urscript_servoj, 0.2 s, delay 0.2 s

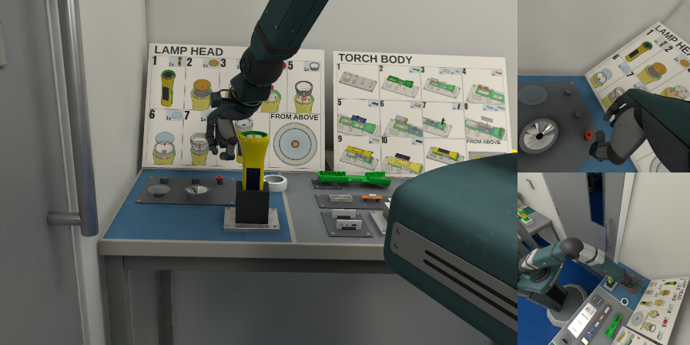R joints -7 53 87 3 5, 715 93 59, -1 5 -100, 100 5 -1, 12, tips 17 28 106, 17 66 107, 6 43 74. Torso joints 707. Camera -135 470 372, 82 -45 -34, -47 -88 4
servoj([-0.1138, 0.9226, 1.5270, 0.0528, 0.0851])
rq_move(223)
set_thumb([0.017, 0.028, 0.106])
set_index([0.017, 0.066, 0.107])
set_middle([0.006, 0.043, 0.074])
set_torso([0.707])

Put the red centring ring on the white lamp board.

servoj([-0.1145, 0.9386, 1.5261, 0.0335, 0.0857])
rq_move(222)
set_index([0.017, 0.067, 0.107])
